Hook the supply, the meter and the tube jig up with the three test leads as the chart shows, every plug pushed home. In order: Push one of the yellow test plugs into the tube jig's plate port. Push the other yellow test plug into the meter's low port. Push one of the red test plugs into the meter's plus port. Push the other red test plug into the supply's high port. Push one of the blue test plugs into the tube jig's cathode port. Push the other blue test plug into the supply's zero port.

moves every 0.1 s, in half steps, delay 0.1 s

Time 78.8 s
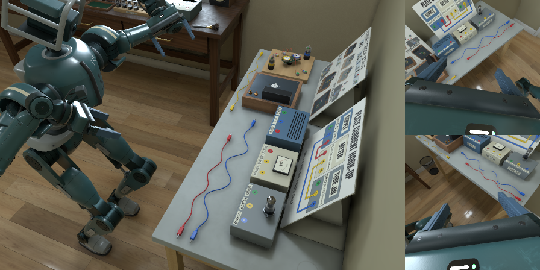C544 R429679441571564530548487413110e346682378 L479656519549567445413536466110e466671601

hold
B505501500
B517505500
B533510499
B545514499
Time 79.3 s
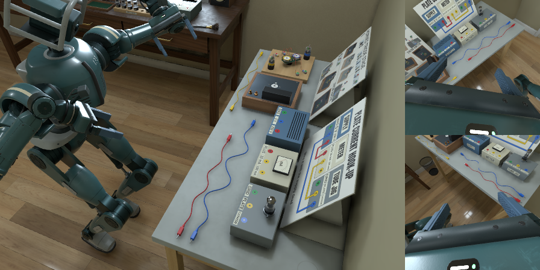C544 R433678440571563530548487413110e348682378 L482656518549567445413536466110e469671601

B551516499
B548515499
B539512499
B524507499
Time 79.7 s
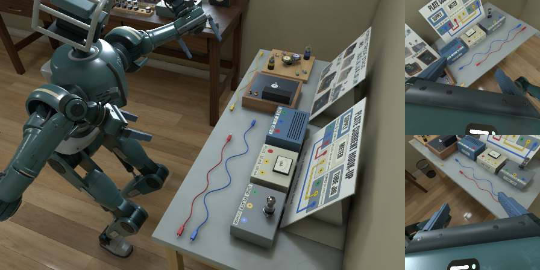C544 R455679438571564529548487413110e368682376 L504656516549567444413536467110e490671599

hold
hold
hold
hold
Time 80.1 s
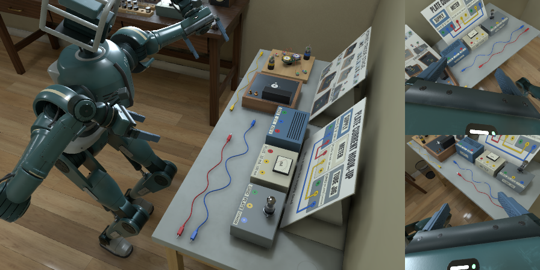C544 R458678437571564529548487413110e375682375 L508656515549567444413536467110e496671598

hold
hold
L501504502498496504460
L506510506496492509460
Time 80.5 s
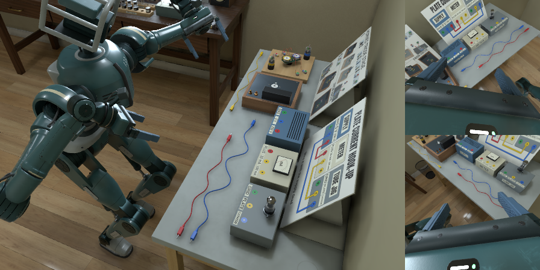C544 R458679437571564529548487413110e374682375 L508656515549567444413536466110e496671598

L509520511494484517460
L512528516492478526460
L516536519489470532460
L518540522489464537460
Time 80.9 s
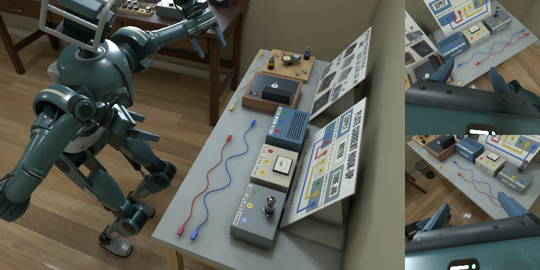C544 R458679437571564529548487413110e374682375 L510661518546571447414521454075e495673600

L520544526489460537468
L521546527490460534500
L521546525490458531500
L521546525490456531500
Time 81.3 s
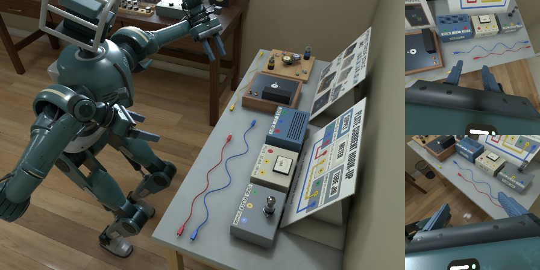C544 R458679437571564529548487413110e374682375 L514670523541579453429496430039e492676604

L522548526492454530500
L522550529493454527500
L521552527494454526500
L521552527495454528500
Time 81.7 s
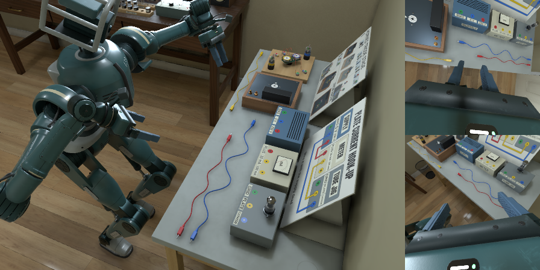C544 R458679437571564529548487413110e374682375 L519680528538585462458479412038e489679608

L521552527497452527500
L519552528497452527500
L518552527497454527500
L517552525497454527500
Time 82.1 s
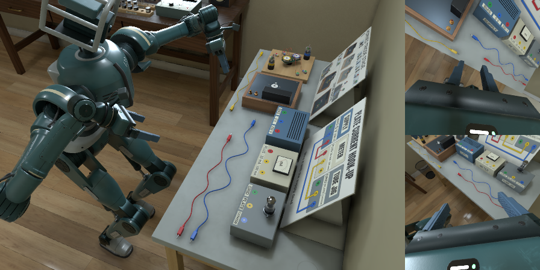C544 R458679437571564529548487413110e374682375 L523691534531591472496472404038e487681610

L516552523497454527500
L514552524495452528500
L513550522494454529500
L512550521494454529500
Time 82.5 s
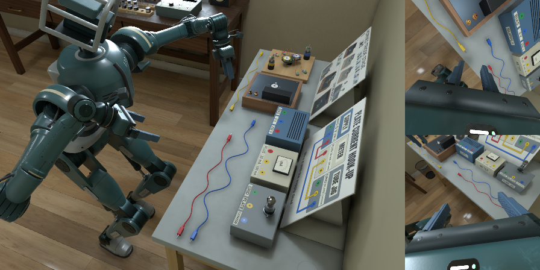C544 R458679437571564529548487413110e374682375 L526702539520596478534473410038e486683611

L513548518491454528500
L513548518490456527500
L513548518487456526500
L512548516485456525500
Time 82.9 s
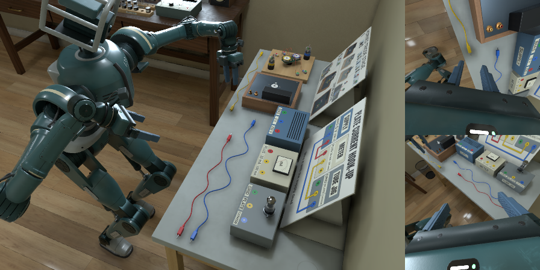C544 R458679437571564529548487413110e374682375 L529712543508597477566478428038e484686612

L511550512484456523500
L508554507483460519500
L506560499484464512500
L503562494483470507500
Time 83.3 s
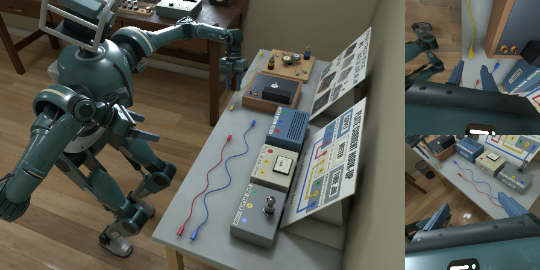C544 R458679437571564529548487413110e374682375 L531723545501594467587483454038e480687616

L499558491488476503500
L498548489490482499500
L499528494495490499500
hold
